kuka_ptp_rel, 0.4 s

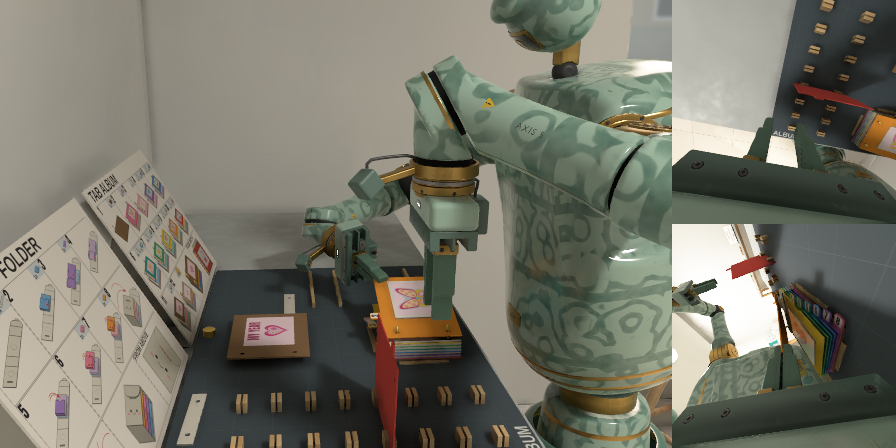R joints 53 48 -63 103 158 -80 30, 372 -79 869, -44 87 -23, 0 -26 -97, 1. L joints 106 81 -74 130 151 -131 99, 369 346 999, 0 -1 -100, 0 -100 1, 30. Torso joints 240. Base. Camera 521 1000 1266, -7 -96 -26, -100 7 0

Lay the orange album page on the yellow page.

R: PTP_REL {A1 -0.37, A2 -0.33, A3 -0.10, A4 -0.61, A5 -0.19, A6 -0.13, A7 -0.50}
R: GRIP(0.0)
